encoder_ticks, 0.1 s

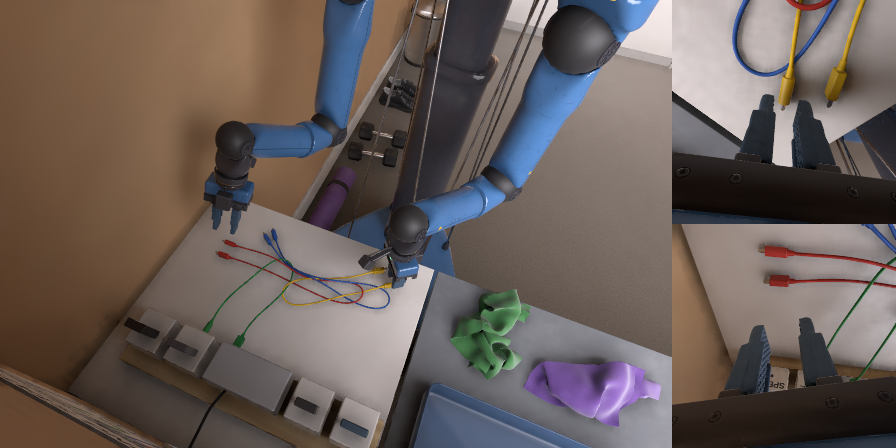R joints 11 4 121 0 -105 -32, 494 -295 883, 34 -6 -94, -34 92 -18, 30. L joints -25 -6 116 -2 -111 156, 363 95 788, 0 4 -100, -74 -67 -3, 21. Torso joints 636. Base. Camera 841 174 1656, -51 -27 -82, -50 86 3
2172,2096,3424,2049,852,1679,30,1767,1983,3369,2020,781,3827,21,636,0,0,2048

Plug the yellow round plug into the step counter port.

2172,2096,3424,2049,852,1679,30,1767,2004,3310,2021,780,3832,21,636,0,0,2048
